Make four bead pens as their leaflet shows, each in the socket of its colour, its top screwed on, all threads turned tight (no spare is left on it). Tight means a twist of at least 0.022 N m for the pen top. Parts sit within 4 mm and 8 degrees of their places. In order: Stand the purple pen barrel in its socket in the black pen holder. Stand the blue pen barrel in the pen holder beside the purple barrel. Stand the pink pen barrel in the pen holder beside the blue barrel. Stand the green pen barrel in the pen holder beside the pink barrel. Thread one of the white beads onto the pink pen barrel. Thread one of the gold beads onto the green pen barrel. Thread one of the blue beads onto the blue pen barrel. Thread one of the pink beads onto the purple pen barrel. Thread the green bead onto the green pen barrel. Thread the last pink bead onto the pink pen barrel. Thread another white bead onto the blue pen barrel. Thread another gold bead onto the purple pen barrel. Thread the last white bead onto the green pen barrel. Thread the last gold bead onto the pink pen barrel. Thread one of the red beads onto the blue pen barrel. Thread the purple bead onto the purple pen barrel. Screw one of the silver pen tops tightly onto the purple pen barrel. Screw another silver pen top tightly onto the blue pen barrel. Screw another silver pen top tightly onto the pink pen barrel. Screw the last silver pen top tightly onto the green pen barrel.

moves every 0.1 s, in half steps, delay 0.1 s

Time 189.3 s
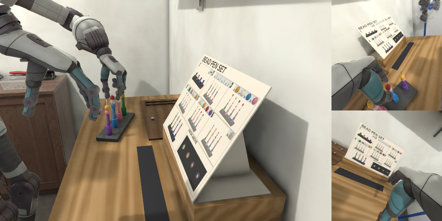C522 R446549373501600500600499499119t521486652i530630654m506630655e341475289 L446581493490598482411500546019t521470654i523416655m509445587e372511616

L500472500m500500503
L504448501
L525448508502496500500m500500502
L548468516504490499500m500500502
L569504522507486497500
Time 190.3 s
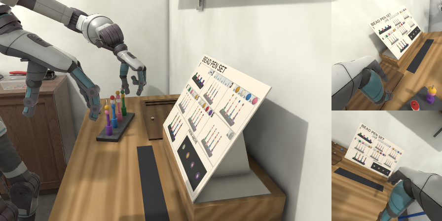C522 R446549373501600500600499499119t521486652i530630654m506630655e341475289 L470582502495599488405499530017t521468654i523415655m509446593e382514609

L587548528509482495500
L587550528509480495500
L587552528509480497500
L586550530511482498500e540524456
L585552528511482496500e540522454
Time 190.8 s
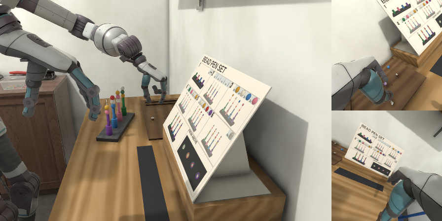C522 R446549373501600500600499499119t521486652i530630654m506630655e341475289 L493595510498600494401499514017t521468654i523415655m509446593e391522599

L577554525509484495500
L552556517507488497500
L529550511
L509532506
L502512502500498498500
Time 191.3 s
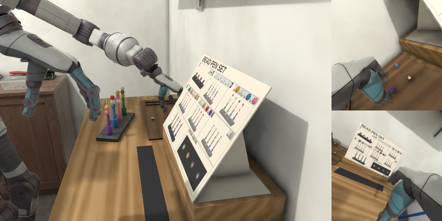C522 R446549373501600500600499499119t521486652i530630654m506630655e341475289 L507608515499600500400499504017t521468654i523415655m509446593e396527591

hold
hold
L500516498
L500530498
L500536498
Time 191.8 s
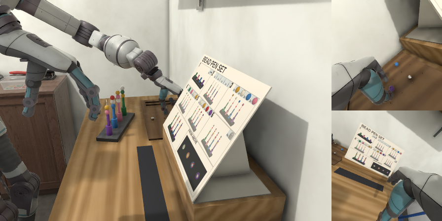C522 R446549373501600500600499499119t521486652i530630654m506630655e341475289 L508610514500600500400500503017t521468654i523415655m509446593e396529589

L500528500
L500514498
hold
hold
hold
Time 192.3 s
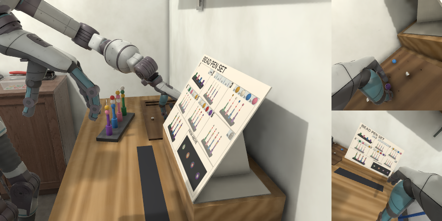C522 R446549373501600500600499499119t521486652i530630654m506630655e341475289 L508615514500600500400500503017t521468654i523415655m509446593e396531588

Lt500496500i500505500
Lt500494500i500507500
Lt500494500i501507500
Lt500495500i501508500
Lt500495500i501507500
Lt500495500i501508500
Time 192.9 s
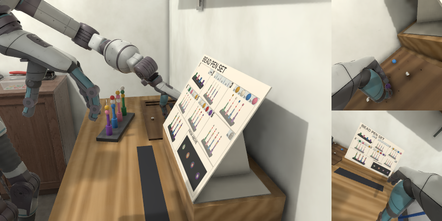C522 R446549373501600500600499499119t521486652i530630654m506630655e341475289 L508615514500600500400500503006t521461654i524424656m509446593e396531588

Lt500498499i500505499
Lt501494498i501507497m500500497
Li501507497m500501496
Lt501491498i501508498m500500496
Lm500500496
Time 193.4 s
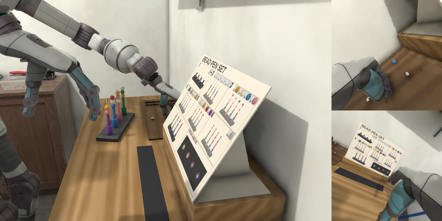C522 R446549373501600500600499499119t521486652i530630654m506630655e341475289 L507615514500600500400500503004t521461653i524427655m509446590e396531588

Lm500500496
hold
L500486500t502492498m500500496
L498456500500502500500e504476515
L484432489500506500500e500468526
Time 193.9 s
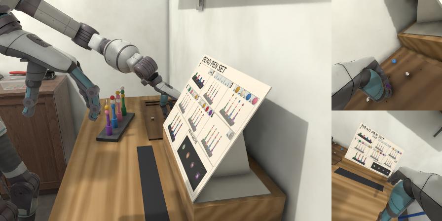C522 R446549373501600500600499499119t521486652i530630654m506630655e341475289 L507613514500600500400500503004t521460653i524427656m509446584e396529590

L456426472500510500500m500499498e491470531
L426440457502514502500e483478532
L417442450502516500500e481480529
L413450447500518502500e481482527
L409456447500518502500e482486523
